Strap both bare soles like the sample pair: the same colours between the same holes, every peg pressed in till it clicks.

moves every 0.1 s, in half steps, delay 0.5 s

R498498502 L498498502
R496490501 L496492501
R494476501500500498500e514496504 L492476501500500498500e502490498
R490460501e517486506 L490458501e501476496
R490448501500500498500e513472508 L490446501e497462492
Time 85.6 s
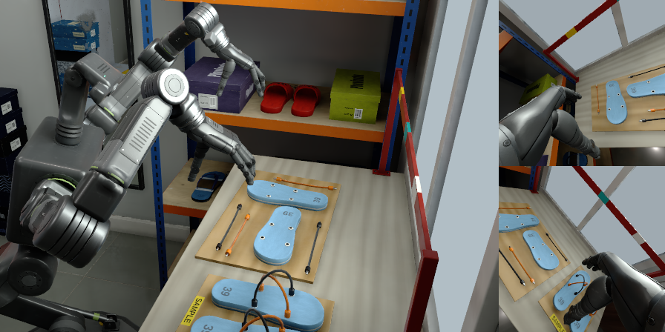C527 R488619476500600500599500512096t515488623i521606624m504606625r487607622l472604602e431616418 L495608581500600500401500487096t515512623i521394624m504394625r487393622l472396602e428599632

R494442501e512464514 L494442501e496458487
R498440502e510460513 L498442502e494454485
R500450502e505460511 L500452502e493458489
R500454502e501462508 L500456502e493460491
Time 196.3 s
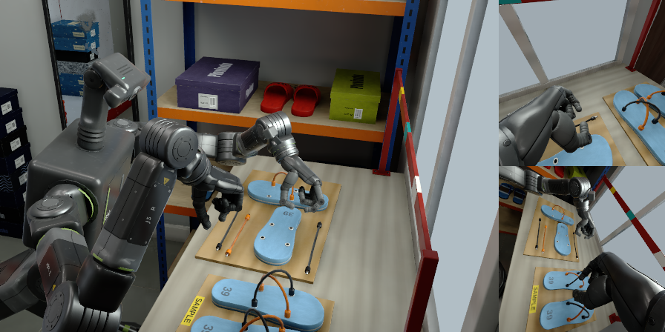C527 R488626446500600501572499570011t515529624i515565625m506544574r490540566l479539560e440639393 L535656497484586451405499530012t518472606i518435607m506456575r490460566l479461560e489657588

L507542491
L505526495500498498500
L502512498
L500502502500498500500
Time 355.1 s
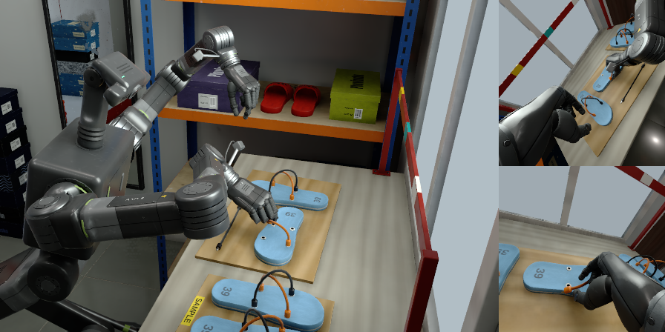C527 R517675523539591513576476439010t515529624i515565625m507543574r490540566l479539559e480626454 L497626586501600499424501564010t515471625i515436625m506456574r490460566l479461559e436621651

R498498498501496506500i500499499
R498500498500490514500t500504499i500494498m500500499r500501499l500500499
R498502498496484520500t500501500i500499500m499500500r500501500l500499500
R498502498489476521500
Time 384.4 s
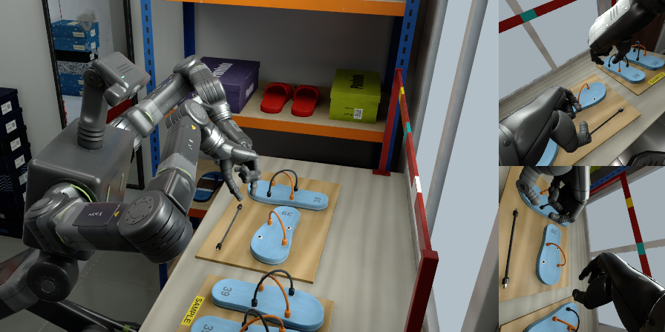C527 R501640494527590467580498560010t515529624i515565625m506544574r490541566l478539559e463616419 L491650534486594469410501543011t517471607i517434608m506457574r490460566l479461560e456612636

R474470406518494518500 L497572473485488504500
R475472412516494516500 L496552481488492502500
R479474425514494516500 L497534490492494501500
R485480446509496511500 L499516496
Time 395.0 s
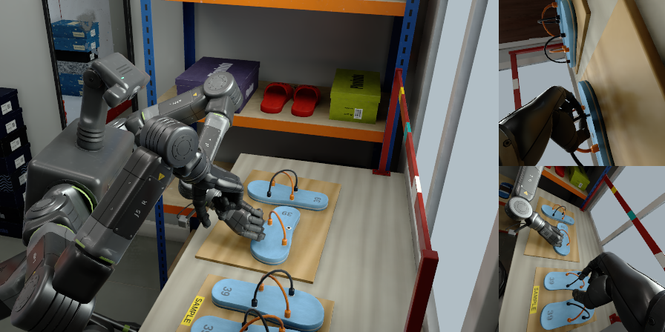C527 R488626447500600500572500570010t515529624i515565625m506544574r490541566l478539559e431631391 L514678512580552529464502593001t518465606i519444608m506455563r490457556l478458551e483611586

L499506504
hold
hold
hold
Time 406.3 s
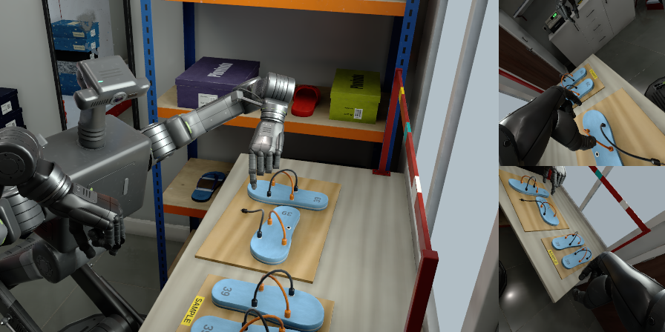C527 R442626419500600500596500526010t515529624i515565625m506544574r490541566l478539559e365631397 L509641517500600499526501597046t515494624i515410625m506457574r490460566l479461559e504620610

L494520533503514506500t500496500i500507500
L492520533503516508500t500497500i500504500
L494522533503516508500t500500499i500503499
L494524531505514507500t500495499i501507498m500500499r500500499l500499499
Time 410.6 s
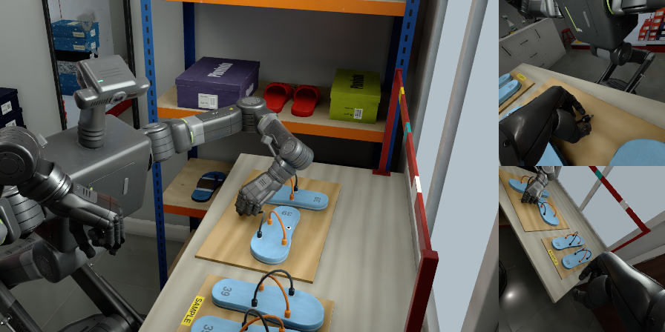C527 R442626419500600500596500526010t515529624i515565625m506544574r490541566l478539559e365630397 L503684546479594526577500563010t515471624i515436625m506457575r490460566l479461560e504638616

L498504502t499494500i500504501
Lt499494499i500504500
Lt499493499i500506500
L496504501500500502500t499492499i501506500
Lt499495499i500503499
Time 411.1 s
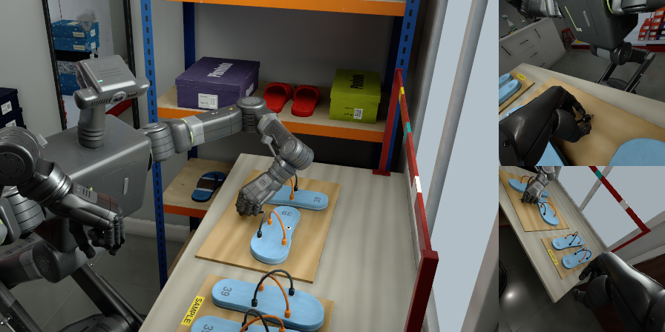C527 R442626419500600500597500526010t515529624i515565625m506544574r490541566l478539559e365630397 L503684546479594526577500563008t516470625i516437625m506457575r490460566l479461560e504638616

Lt500488497i502508497m500500498r500500499l500500499
Lt500483495i502513495m500500497r500500497l501500497
Lt500481495i502514496m500500497
Lt501482495m500500497r500500497l501499497
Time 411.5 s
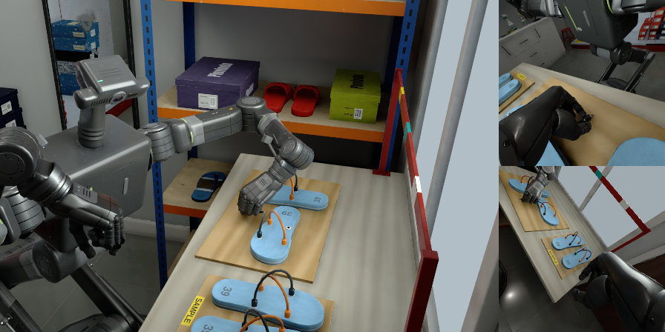C527 R442626419500600500597500526010t515529624i515565625m506544574r490541566l478539559e365631397 L503684546480594526577499563004t516469625i516442626m506457575r490460566l479461560e504638616

Li502513495m500500497r500500497
Li503514495m500500497r500500497l500500498
Lm500500497r500500497l500500498
hold
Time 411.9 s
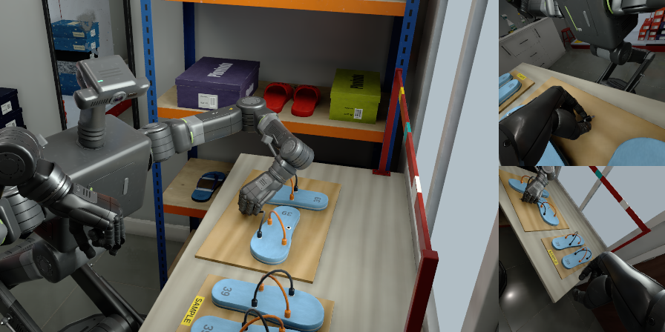C527 R442626419500600500597500526010t515529624i515565625m506544574r490541566l478539559e365631397 L503684546479594526577499563003t516468626i516445625m506457573r490460565l479461558e504638616

Lt501483495m500500497r500499497l500499498
hold
Lm500500497l500500498
Lt501486496i501511496m500500499r499500500l501500500
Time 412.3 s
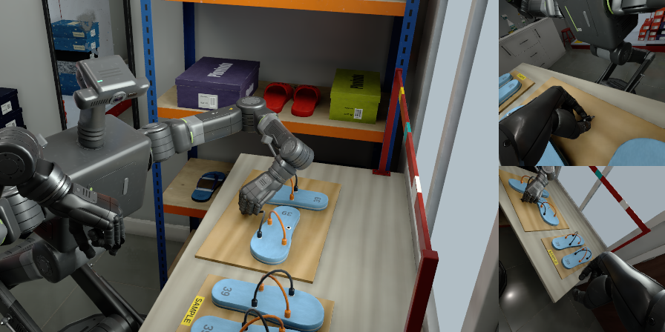C527 R442626419500600500597500526010t515529624i515565625m506544574r490541566l478539559e365631397 L503684546479594526577500563001t515467625i516444626m506457569r490460561l479460555e504638616

Lt500495498i499502498m500500505r500501503l500500503
Lt500503499i499494499m500499508r500501506l500501504
Lt500505499i498492499m500499507l500501506
Lt500506499i498493499m500500502r500500503
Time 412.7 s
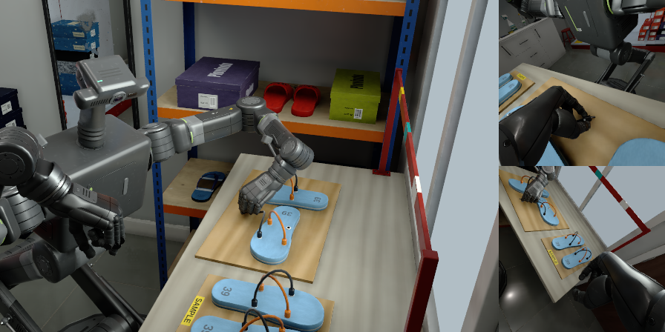C527 R442626419500600500597500526010t515529624i515565625m506544574r490541566l478539559e365631397 L503684546479594526577500563001t515466625i518444627m506457565r490459558l479460552e504638616

Lm500500502r500500502l501501502
Lt500506501r500500502l500500501
Li499497501m500500502
Lt500499500i500501500
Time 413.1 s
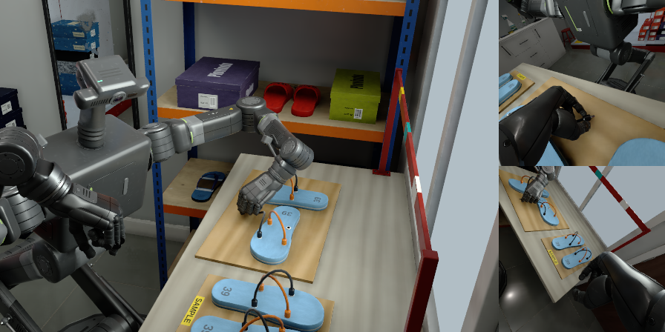C527 R442626419500600500597500526010t515529624i515565625m506544574r490541566l478539559e365631397 L503684546479594526577500563004t515467624i517440626m506456571r490460562l478460556e504638616

L498500504t500494499i501506499m500500498r500499498l501500498
L497500506t501490498i502510498m500500497r500500497
Li501508498m500500497r500500497l501499497
Lt500494499m500500497r500500497
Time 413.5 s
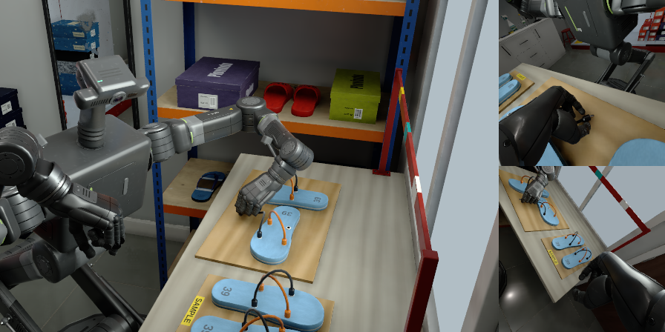C527 R442626419500600500597500526010t515529624i515565625m506544574r490541566l478539559e365631397 L503684546479594526577500563009t515470623i515436625m506456573r490460565l479461559e504638616

Lt500498500i500502500m500500497r500500497l501500498
Lt500499500i500501500m500500497r500500497l500500498
Lm500500497r500499498l500500498
Lt500498500l500499499
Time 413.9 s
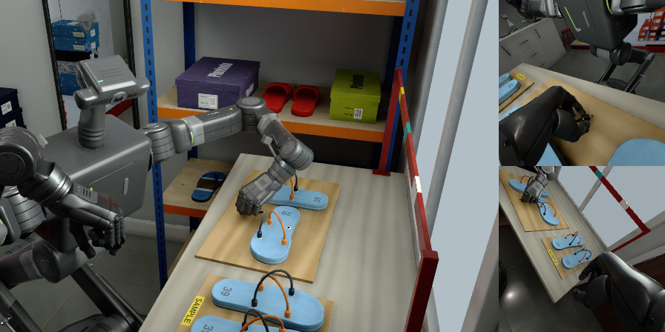C527 R442626419500600500596500526010t515529624i515565625m506544574r490541566l478539559e365631397 L502684546479594526577500563002t516465623i516441624m506456572r490460563l479461557e504638617

L498498502r499498500
L498492500
L500484500498502500500i500503499
L502474498497504496500t500497499
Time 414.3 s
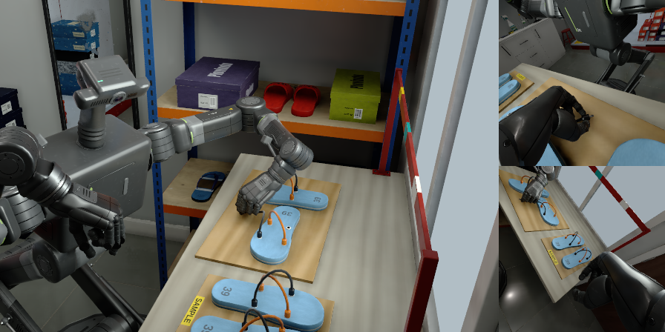C527 R442626419500600500596500526010t515529624i515565625m506544574r490541566l478539559e365630397 L502684546479594526577500563002t516465623i516440625m507456568r490460560l479460554e504638617

L504466497491508493500
L507460495485512488500
L509456493482516486500
L511456491478520485500
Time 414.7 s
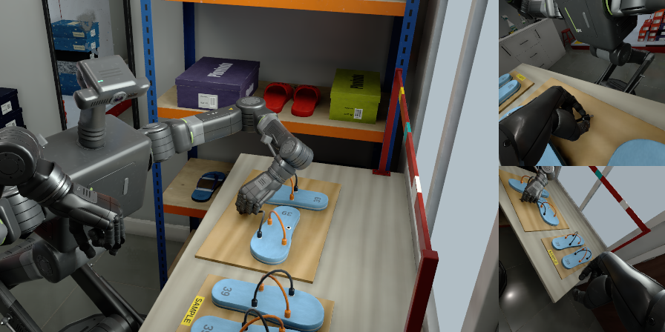C527 R442626419500600500597500526010t515529624i515565625m506544574r490541566l478539559e365631397 L502683546479594526577500563002t515465624i516440625m507456566r490458559l479459554e504638617

L513456490474522485500
L515458490474522485500
L515458490473520487500
L517460490473520489500
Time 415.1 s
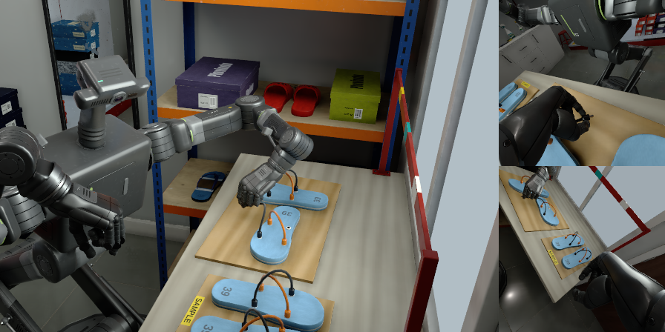C527 R442626419500600500597500526010t515529624i515565625m506544574r490541566l478539559e365630397 L504676545486597520582500558002t515465624i516440624m507456566r490458559l479459554e504637617

L520462488471522488500e500490498
L522468485471522488500e500490498
L526474483471520490500
L529480481471522492500
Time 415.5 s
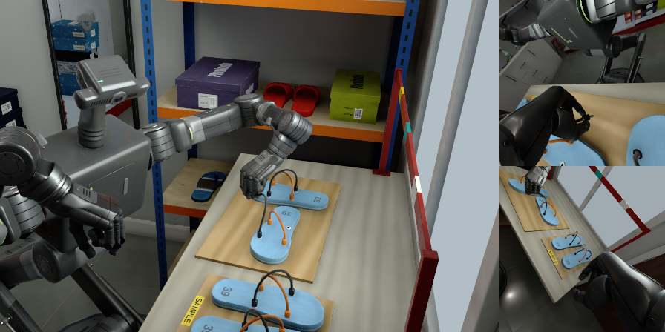C527 R442626419500600500597500526010t515529624i515565625m506544574r490541566l478539559e365630397 L508668542499600503589500545002t515465624i516440624m507456566r490458559l479459554e503635617

L531486480471522492500
L533494478471522492500
L533498476470520494500
L534502474468520496500
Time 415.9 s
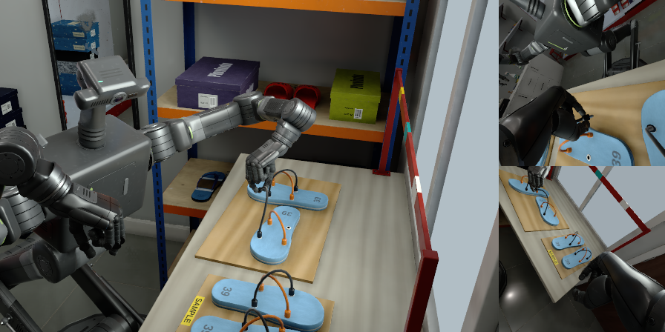C527 R442626419500600500597500526010t515529624i515565625m506544574r490541566l478539559e365631397 L512661538506598482595500531002t515465624i516440624m507456566r490458559l479459554e503633617

L532508474468522496500
L531518478470522498500
L529524481470520500500
L526532487470520500500e507518489
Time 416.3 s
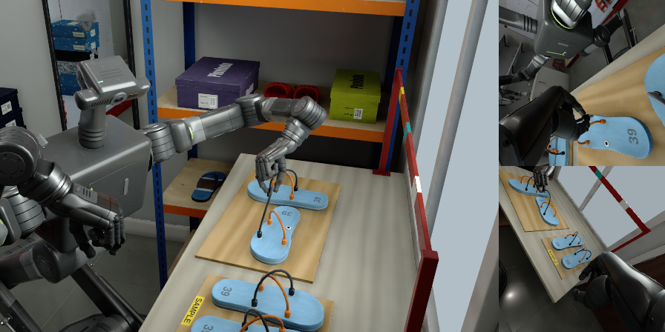C527 R442626419500600500597500526010t515529624i515565625m506544574r490541566l478539559e365631397 L519658533506592461599500515002t515465623i516440624m507456566r490458559l479459554e504634615

L521538491470520500500e507518489
L519540494472520500500
L517540496478516501500
L510534497484512502500
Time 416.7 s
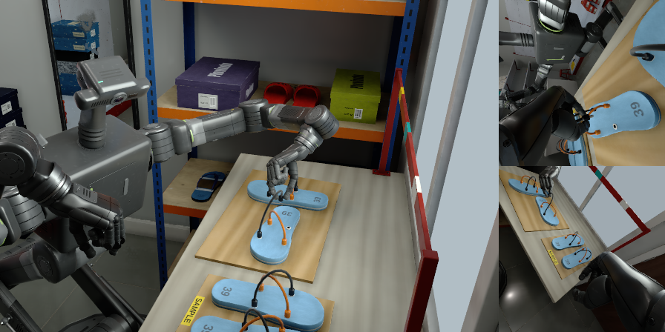C527 R442626419500600500597500526010t515529624i515565625m506544574r490541566l478539559e365631397 L526661527500581441600500500002t515465623i516440624m507456566r490458559l479459554e507637612

L504528501490506501500
L502516500496502499500
L500508502
hold
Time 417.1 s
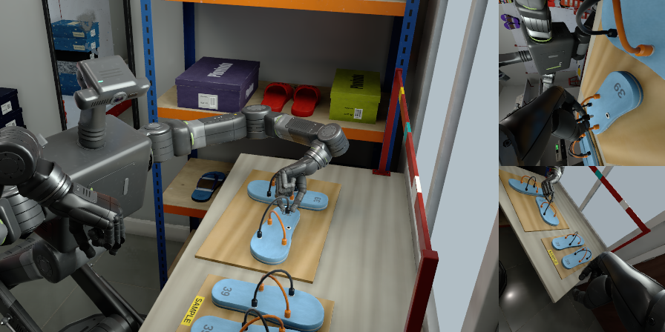C527 R442626419500600500597500526010t515529624i515565625m506544574r490541566l478539559e365631397 L531668524490567426599499486002t515465623i516440624m507456566r490458559l479459554e508641609

hold
L498498500
hold
hold
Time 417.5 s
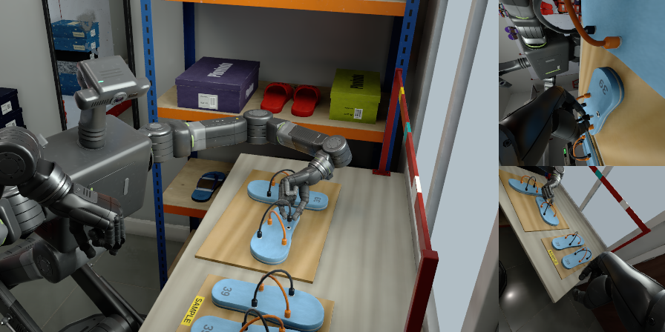C527 R442626419500600500597500526010t515529624i515565625m506544574r490541566l478539559e365631397 L532673524486562423598499482002t515465623i516440624m507456566r490458559l479459554e509645608

L498502502498500502500
L498506502496500501500
L498508502
L498506502e500512500
L498506500e500512498
L498506500
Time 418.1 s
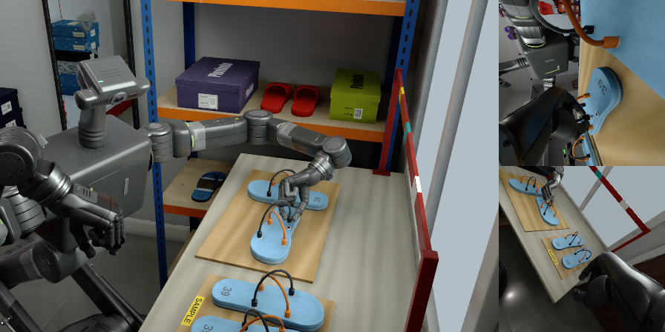C527 R442626419500600500597500526010t515529624i515565625m506544574r490541566l478539559e365631397 L532674524487562423598499482002t515465623i516440624m507456566r490458559l479459554e509645608

L498502500
hold
hold
L500502502t501496499i501504499
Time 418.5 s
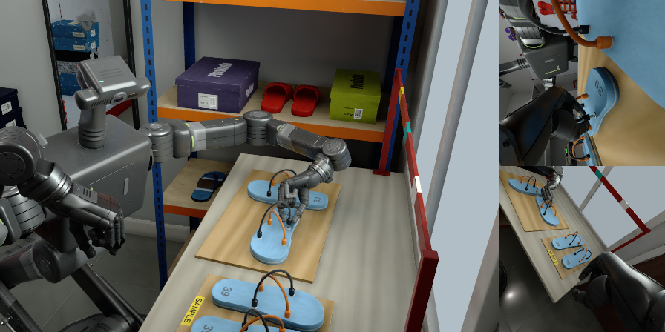C527 R442626419500600500596500526010t515529624i515565625m506544574r490541566l478539559e365631397 L532675524486561422598499482002t515465623i516440624m507456566r490458559l479459554e509647608

L500502502498502502500t501494499i501506499m500500499r500500499l500500499
L500504500499502504500t501494498m500499498r500499498l500499498
L500504500499500504500t501493498i501507498m500499498r500499497
Lt501491497i501509496m500499498
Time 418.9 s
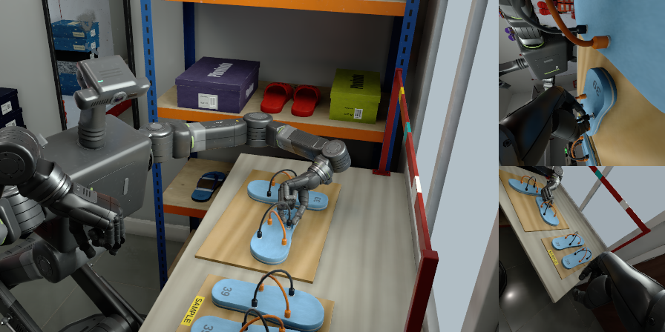C527 R442626419500600500596500526010t515529624i515565625m506544574r490541566l478539559e365631397 L532676524486561422598499482002t515465623i516440624m507456566r490458559l479459554e509647608

Lt502490497i502512496l500500499
Lt502488496i502513495m500500499
Lt503486495i503515495
Lt503484494i503516494
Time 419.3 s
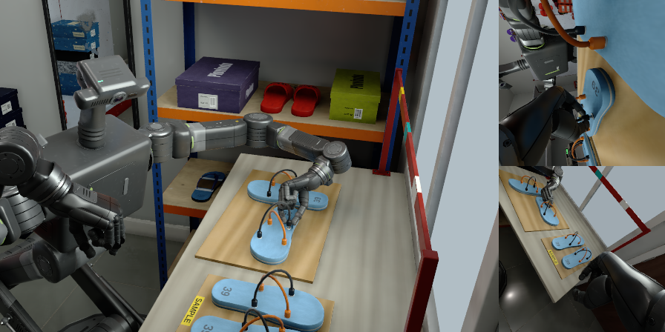C527 R442626419500600500597500526010t515529624i515565625m506544574r490541566l478539559e365631397 L532677524485560422598501481001t515464624i516440625m507456565r490458558l478459553e509648607

hold
Li502517493
L500500500502500500500
L502500500502500502500
